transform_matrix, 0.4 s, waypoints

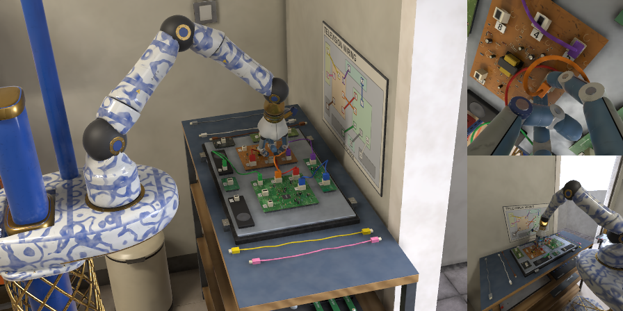R 546 201 72, -1 32 -95, 0 -95 -32, 22, tips 0 29 103, 15 2 149, -13 1 148. Base. Camera 109 -1515 1053, 16 86 -49, 97 -22 -6
matrix: 1.000 0.000 -0.006 0.546 0.002 -0.948 0.320 0.201 -0.005 -0.320 -0.948 0.072; gripper: 0.022; thumb: 0.000 0.029 0.103; index: 0.015 0.002 0.149; middle: -0.013 0.001 0.148
base: 0.000 0.000 0.000

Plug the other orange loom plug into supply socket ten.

matrix: 1.000 -0.009 -0.016 0.547 -0.009 -0.999 -0.037 0.204 -0.016 0.037 -0.999 0.069; gripper: 0.007; thumb: 0.000 0.028 0.102; index: 0.004 0.002 0.145; middle: -0.003 0.003 0.144
